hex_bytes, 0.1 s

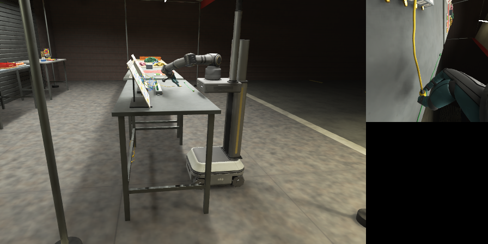R -32 345 2156, 64 77 -2, 4 0 100, 3, tips 12 28 104, 13 49 106, 5 36 57. Base. Camera 1203, 1 31 95, 100 -2 0

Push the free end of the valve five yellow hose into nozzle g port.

800800800800800800FFF8008008008008008008018017EE800800800
